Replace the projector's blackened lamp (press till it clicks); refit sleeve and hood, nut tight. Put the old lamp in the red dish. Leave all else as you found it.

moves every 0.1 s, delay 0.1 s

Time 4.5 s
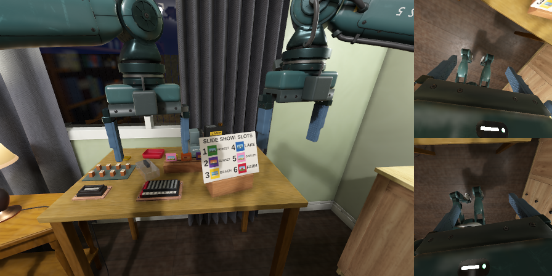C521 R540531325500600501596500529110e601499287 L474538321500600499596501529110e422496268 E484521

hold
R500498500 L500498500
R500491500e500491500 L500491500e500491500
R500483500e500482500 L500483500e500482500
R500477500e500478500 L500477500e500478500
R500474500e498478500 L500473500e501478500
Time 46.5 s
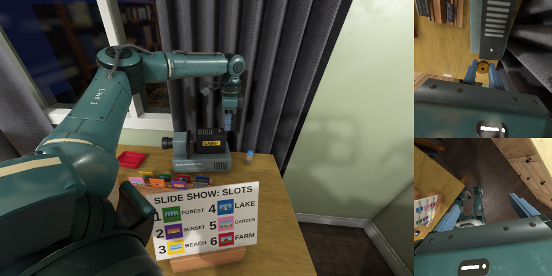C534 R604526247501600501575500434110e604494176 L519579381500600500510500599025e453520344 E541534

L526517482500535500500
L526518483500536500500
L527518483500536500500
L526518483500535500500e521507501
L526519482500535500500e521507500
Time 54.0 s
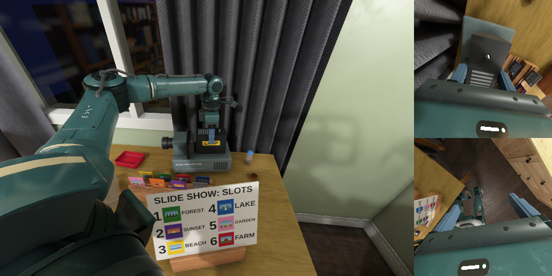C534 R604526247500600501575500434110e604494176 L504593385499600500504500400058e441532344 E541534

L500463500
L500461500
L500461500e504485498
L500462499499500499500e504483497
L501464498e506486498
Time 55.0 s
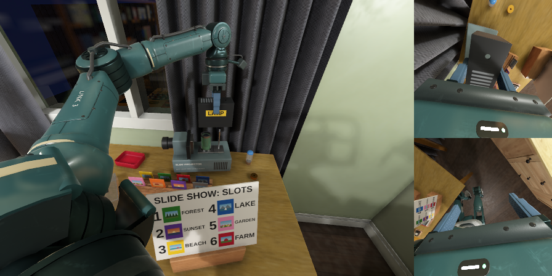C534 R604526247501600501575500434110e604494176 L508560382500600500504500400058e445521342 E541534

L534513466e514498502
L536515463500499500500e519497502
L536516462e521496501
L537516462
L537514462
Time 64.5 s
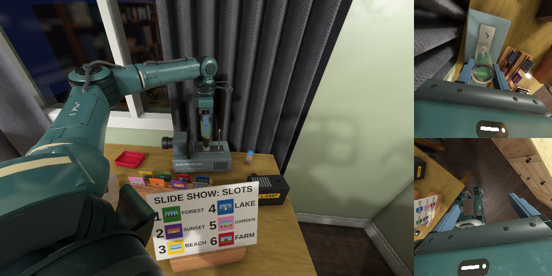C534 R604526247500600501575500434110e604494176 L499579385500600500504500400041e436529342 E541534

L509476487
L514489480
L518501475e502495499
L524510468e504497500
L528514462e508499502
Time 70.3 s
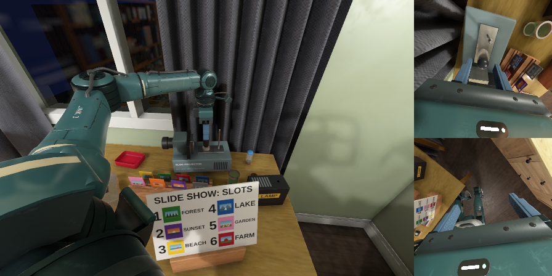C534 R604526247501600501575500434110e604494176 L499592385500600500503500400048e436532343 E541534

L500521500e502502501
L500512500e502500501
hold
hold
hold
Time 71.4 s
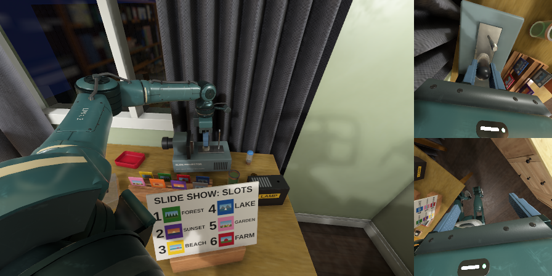C534 R604526247500600501575500434110e604494176 L499600385500600500503500400026e436534343 E541534

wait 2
L500497500
L500494500
L500491500
L500492499
hold
L500499500
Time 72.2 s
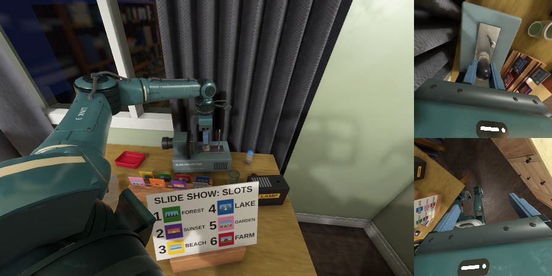C534 R604526247501600501575500434110e604494176 L499597385500600500503500400026e436534343 E541534

hold
hold
L500491500
L500481500
L499470500
L497463500
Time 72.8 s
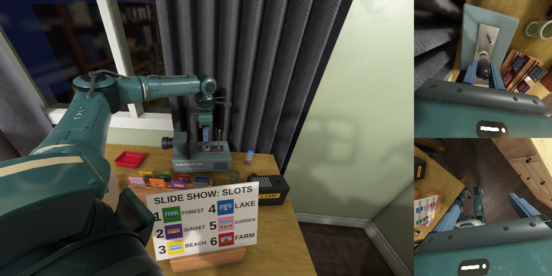C534 R604526247501600501575500434110e604494176 L499594385500600500503500400026e436533343 E541534

L490462499
L480467499
L470478500e480495491
L462490500499499500500
L456500500
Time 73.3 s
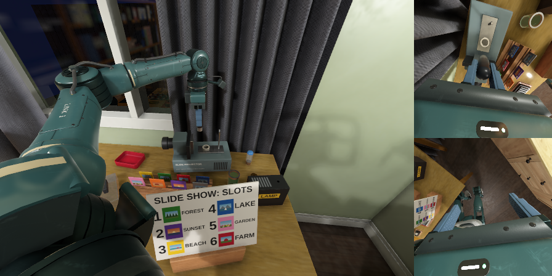C534 R604526247500600501575500434110e604494176 L491576385500600501503501400026e430529340 E541534

L452505501
L449507500
L447507500500499501500
L447507500
L447508500
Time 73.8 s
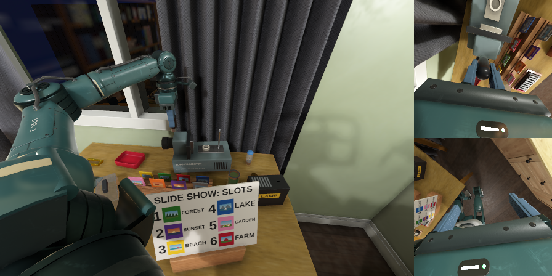C534 R604526247500600501575500434110e604494176 L464577385500600500505500400026e413536331 E541534

L446508500
L446508500500499500500
L447507500
L449508500
L453510500
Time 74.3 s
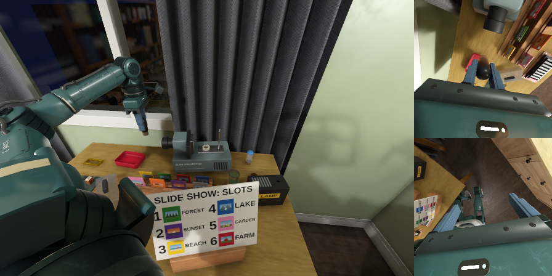C534 R604526247500600501575500434110e604494176 L435581385501600500506500400026e401546320 E541534

L457515500500499501500e492513488
L465523500
L474532500
L484538500
L493539501
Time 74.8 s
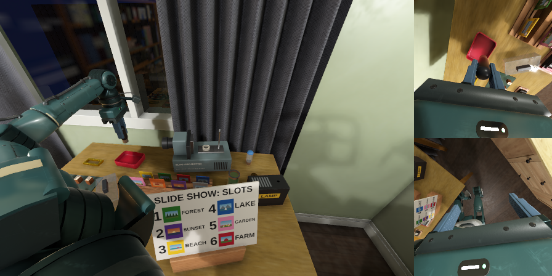C534 R604526247500600501575500434110e604494176 L414592385500600500506500400026e396552313 E541534

L498532501
L500523500
L500512500
hold
hold
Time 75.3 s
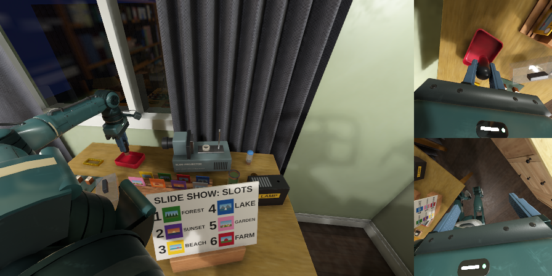C534 R604526247501600501575500434110e604494176 L412607385500600500506500400026e395552311 E541534

hold
hold
L500508500
L500517499e500504499
L500524500
L500525500
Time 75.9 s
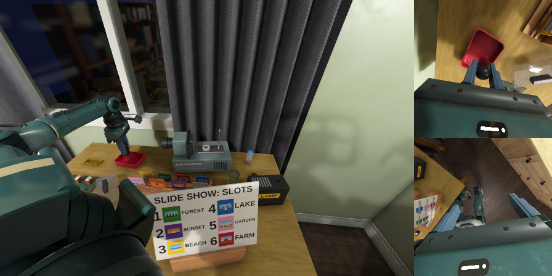C534 R604526247501600501575500434110e604494176 L412612385500600500506500400026e395553311 E541534

L500519500
L500512500
L500506500
hold
hold
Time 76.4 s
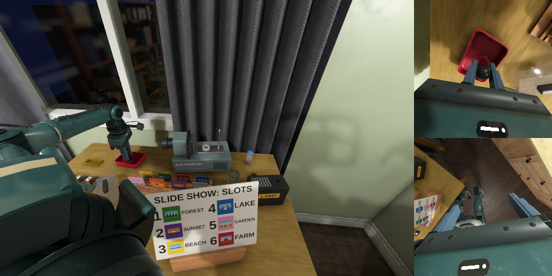C534 R604526247500600501575500434110e604494176 L412619385500600500506500400026e396552312 E541534

L500501501500500500500
hold
hold
hold
L500500500
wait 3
L500500500500500500522
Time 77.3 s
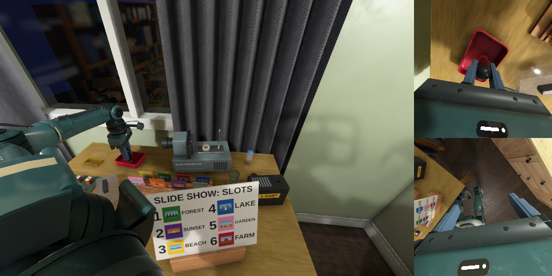C534 R604526247500600501575500434110e604494176 L412618385500600500506500400026e396552312 E541534

hold
hold
hold
hold
hold
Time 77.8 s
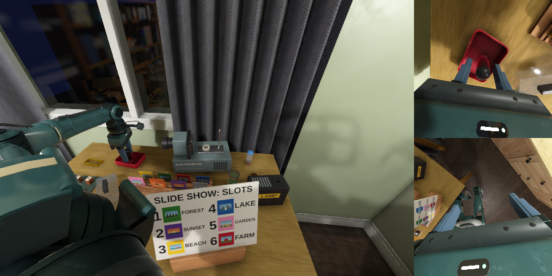C534 R604526247501600501575500434110e604494176 L412619385500600500506500400048e396552312 E541534

L499492499
L499482498
L500472498
L500465499
L500460500
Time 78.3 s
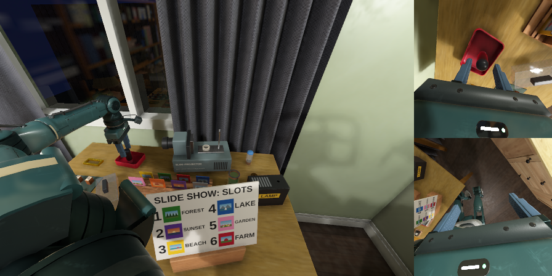C534 R604526247501600501575500434110e604494176 L412609384500600501506501400048e395553311 E541534

L503457500
L510459500e505497509
L519464500e507496512
L530474500
L539485500
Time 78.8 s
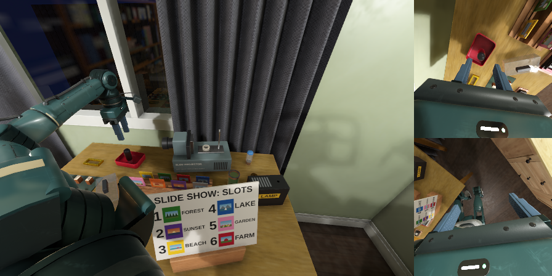C534 R604526247501600501575500434110e604494176 L418588385500600501506501400048e397551313 E541534

L546494500
L551499500
L553501500
L555502500
L556502500
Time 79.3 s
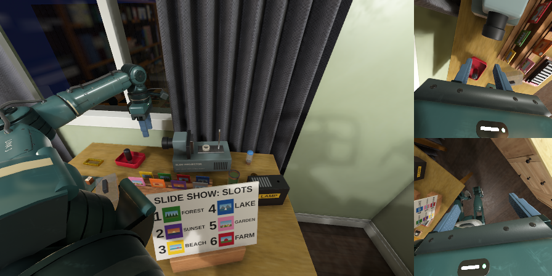C534 R604526247501600501575500434110e604494176 L444586385500600500506500400048e402545321 E541534

L556501500
L555501500
L555501500
L555501501e534484521
L555501500e536483519
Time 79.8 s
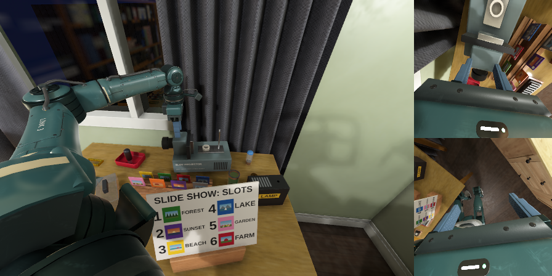C534 R604526247501600501575500434110e604494176 L475587384500600500506500400048e416537333 E541534

L555500500
L555501500
L555501500
L556501500
L556501500e550493509
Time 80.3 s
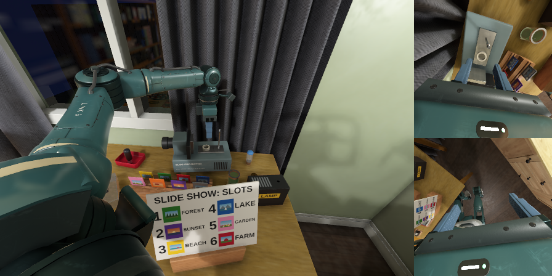C534 R604526247501600501575500434110e604494176 L505588384500600500507500400048e438530343 E541534

L555501499
L554501500
L551503500
L547506499
L541512499
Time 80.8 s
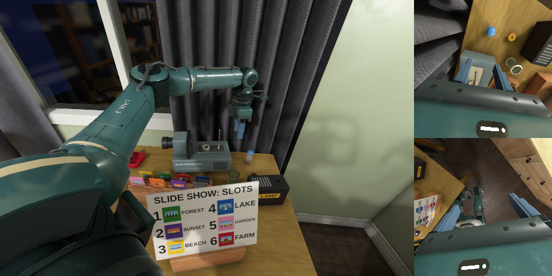C534 R604525247501600501575500434110e604494176 L534589384500600500507500400048e466529346 E541534

L532523500
L522531501e527515496
L512530501
L505522501
L501512500
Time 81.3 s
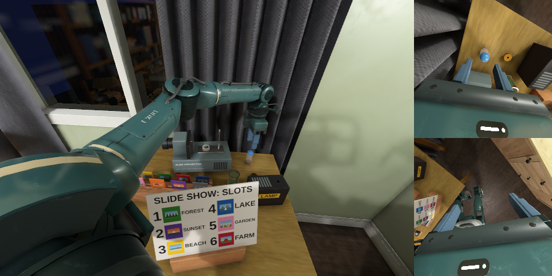C534 R604526247501600501576500434110e604494176 L546601384500600500506500400048e483536344 E541534

hold
hold
hold
L498508498
L498517496
L498526497
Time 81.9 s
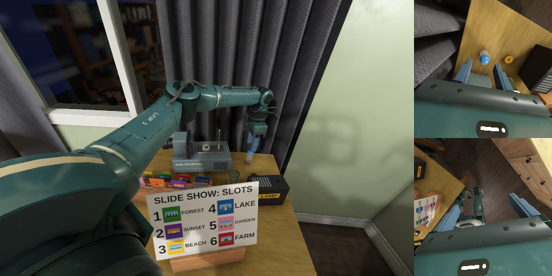C534 R604526247500600501575500434110e604494176 L547605384500600500506500400048e483538344 E541534

L500529499
L500527500
L501521500
L500511500
L500504500
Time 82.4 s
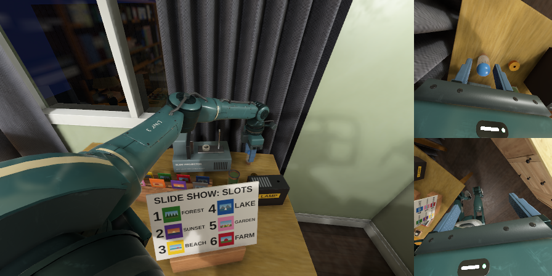C534 R604526247500600501575500434110e604494176 L546619383500600500506500400048e484545344 E541534

hold
hold
L500499500500500500469
hold
hold
hold
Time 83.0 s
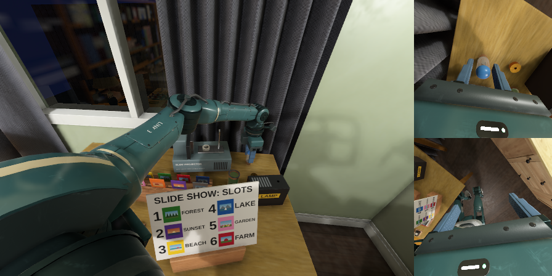C534 R604526247501600501575500434110e604494176 L546620383500600500506500400043e484546344 E541534

hold
hold
hold
hold
L500490500e499492501
L500478500e497486501
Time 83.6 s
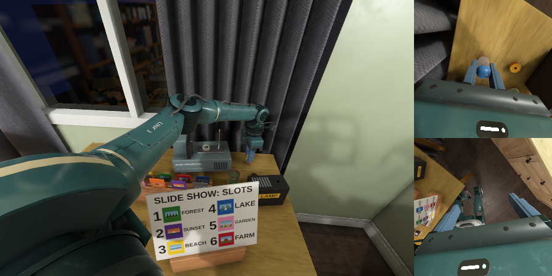C534 R604526247501600501575500434110e604494176 L546619383500600500506500400026e484546344 E541534

L500464500e496480501
L500455499e496478501
L500449499e496475499
L499448499e497474498
L494451500
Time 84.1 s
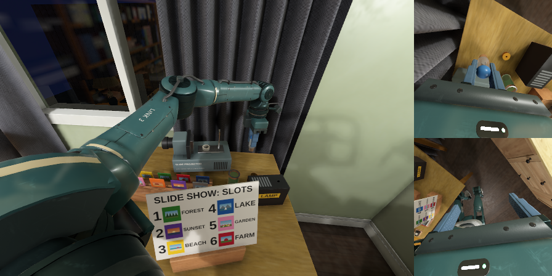C534 R604525247500600501575500434110e604494176 L546597383500600501506501400026e482535344 E541534

L488456500499500500500
L478463501
L469470501
L460479502500501500500
L454486502e456491502
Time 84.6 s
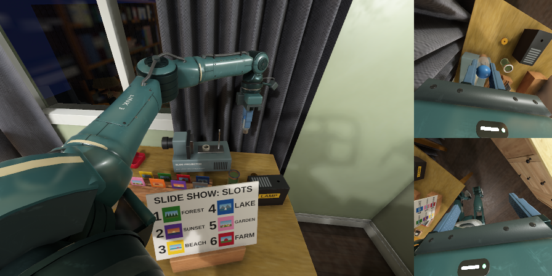C534 R604526247500600501575500434110e604494176 L535576383500600500506500400026e472525344 E541534

L450489502
L450490501500501500500
L453494501
L458499501
L465511502
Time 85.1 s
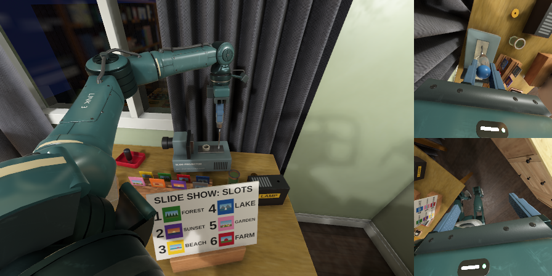C534 R604526247500600501575500434110e604494176 L509571384501600500505500400026e447523344 E541534

L472524502500501501500
L483534501e485511498
L492537501e493509500
L498531500
L500523500
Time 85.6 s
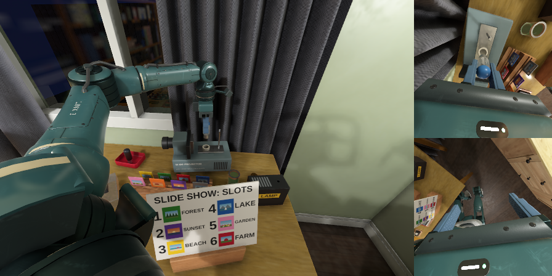C534 R604526247500600501576500434110e604494176 L498586385500600500504500400026e436529342 E541534

L500512500
hold
hold
hold
L500507500
L499515500
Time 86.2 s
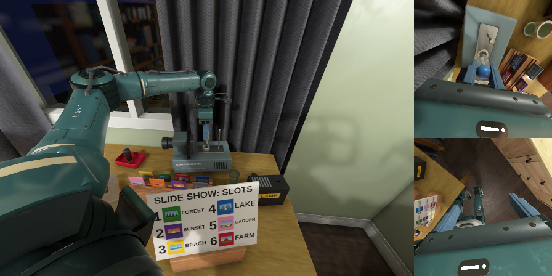C534 R604526247501600501575500434110e604494176 L499591385500600500504500400026e436531342 E541534

L499516500
L500512500
L500510500
L500509500
L500505500
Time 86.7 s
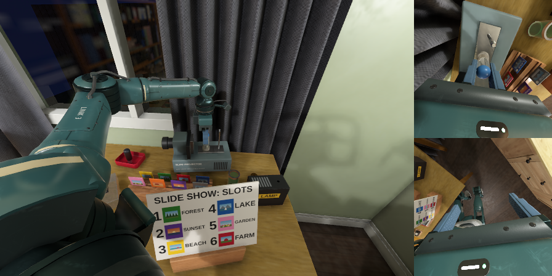C534 R604526247500600501575500434110e604494176 L498598385500600500504500400026e436533343 E541534

L500502500
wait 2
L500503500
L500506500
L500509500
L500512500
L500514500
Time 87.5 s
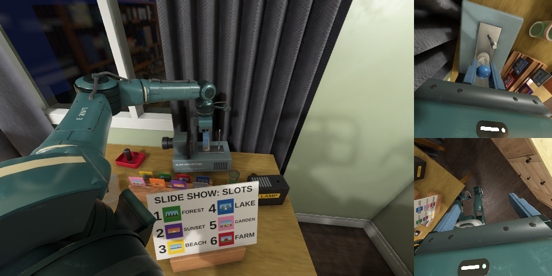C534 R604526247501600501575500434110e604494176 L499599385500600501504501400026e436534343 E541534

L499515500
L499515500
L500515500
hold
hold
L500514500
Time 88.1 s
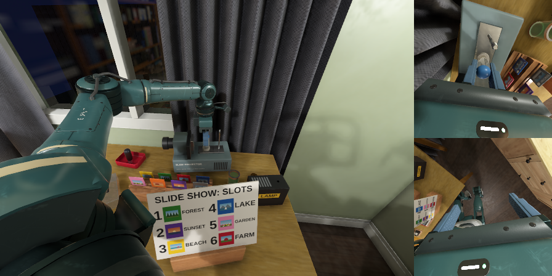C534 R604526247501600501575500434110e604494176 L499599385500600500504500400026e437534344 E541534

L500510500
L500506500
L500503500
L500502500
L500501500
L500500500
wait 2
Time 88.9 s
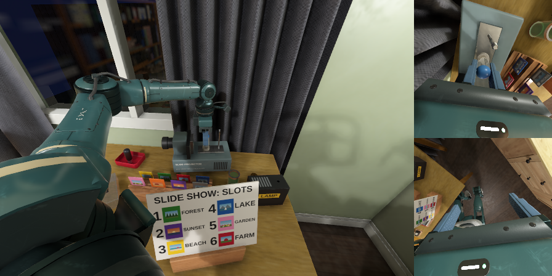C534 R604525247500600501575500434110e604494176 L498599385500600500504500400026e436534343 E541534

L500499500
hold
hold
L500499500500500500522
hold
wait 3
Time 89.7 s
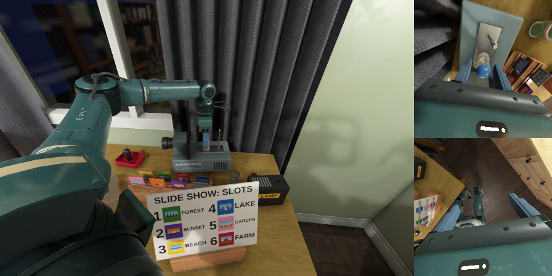C534 R604526247501600501575500434110e604494176 L498599385500600500504500400048e436534343 E541534

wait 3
L500490500
L500479499
L500470499
L500466499
L503468496
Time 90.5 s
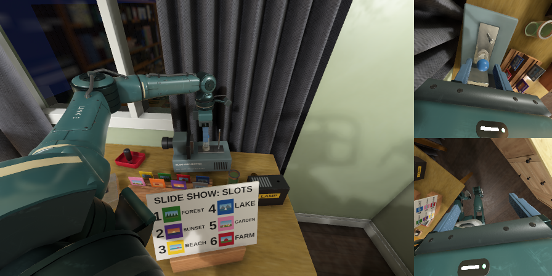C534 R604526247501600501575500434110e604494176 L498591385500600500504500400048e435532343 E541534

L507473491500500500514
L512484484e503491499
L517495477e504493500
L523504470e506496501
L527510464
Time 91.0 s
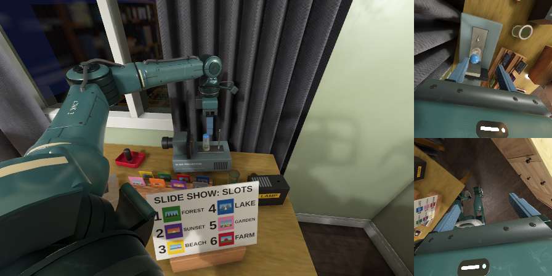C534 R604526247500600501575500434110e604494176 L503579378500600500504500400062e437528342 E541534

L528512461
L529512460
L527516463
L524521468e518500504
L518529476499501500500e517504504
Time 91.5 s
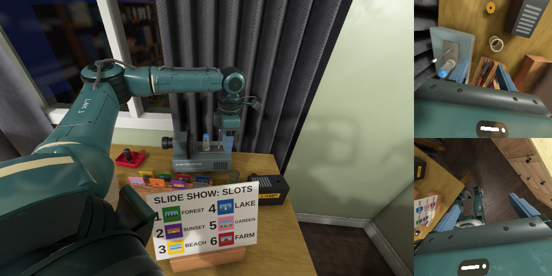C534 R604526247501600501575500434110e604494176 L518586358500600501504501400062e444528344 E541534

L513534483e513508504
L506532491e508510503
L502523497
L500512500
hold
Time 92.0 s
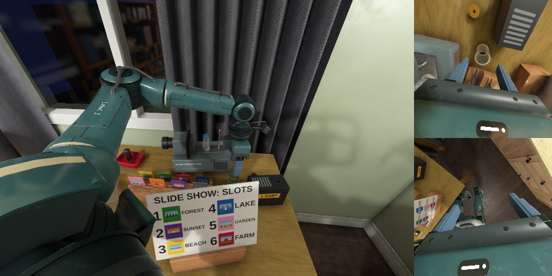C534 R604526247500600501575500434110e604494176 L524601349500600500503500400062e450531346 E541534

hold
hold
L501508501
L501518501
L500526501
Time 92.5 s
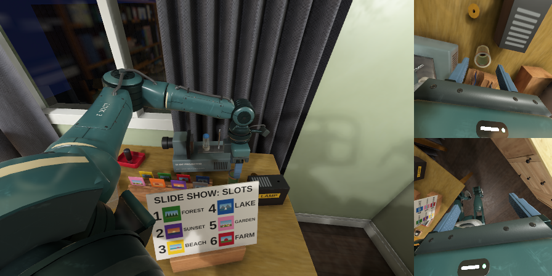C534 R604525247501600501575500434110e604494176 L524604350500600500503500400062e450532346 E541534

L500529500
L500526500
L500520500
L500510501
L500503500
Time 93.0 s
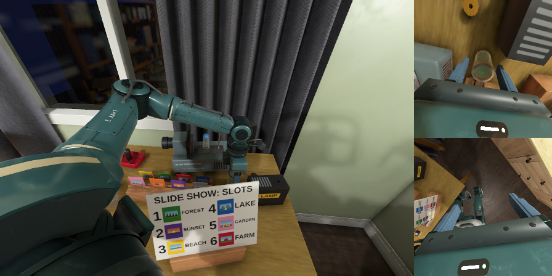C534 R604525247501600501575500434110e604494176 L524617350500600499503499400062e452538347 E541534

hold
hold
L500500500501500500475
hold
L500500500500500500500
hold
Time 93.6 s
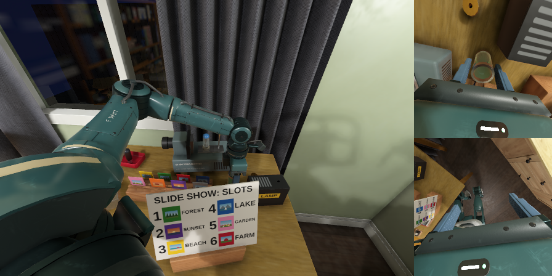C534 R604525247501600501575500434110e604494176 L524617350500600500503500400051e452538347 E541534

hold
hold
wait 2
L500490500e498491499
L500479500
L500466500
